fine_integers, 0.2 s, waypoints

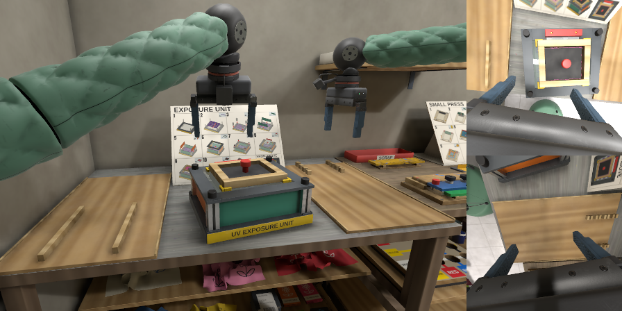R 653 -523 217, 0 0 -100, 97 -26 0, 110. L 705 -143 245, 23 -13 -96, -50 -87 0, 110. Base. Camera 213 161 353, 80 -54 -28, -56 -83 0
65261,-52292,21652,24896,19142,-63,10959,70478,-14338,24531,29448,-7833,3927,10973,0,0,0

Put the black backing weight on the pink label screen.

65298,-52369,21611,24925,19079,44,10959,70375,-14253,23564,29432,-7805,3904,10973,-44,-9,5
